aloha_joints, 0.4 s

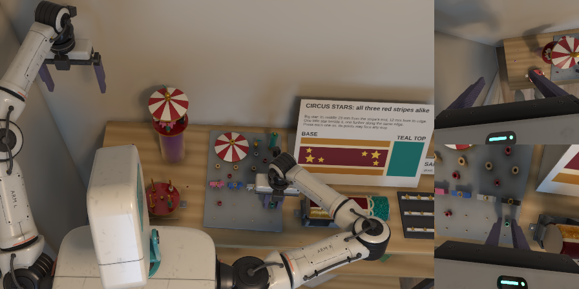R joints 85 72 -101 113 -98 76 -135, 392 -347 29, 0 0 -100, -4 -100 0, 26. L joints 133 14 -132 44 -42 103 -160, 559 215 398, 0 0 -100, 0 -100 0, 128. Torso joints 333. Base. Camera -253 -147 1483, 51 -1 -86, 2 -100 3
[2.320, 0.237, -2.304, 0.762, -0.733, 1.794, -2.798, 1.00, 1.479, 1.253, -1.762, 1.976, -1.711, 1.326, -2.354, 0.21, 0.333, 0.000, 0.000, 0.000]

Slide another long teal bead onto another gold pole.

[2.320, 0.237, -2.304, 0.761, -0.733, 1.794, -2.798, 1.00, 1.479, 1.253, -1.762, 1.977, -1.711, 1.326, -2.353, 0.00, 0.333, 0.000, 0.000, 0.000]
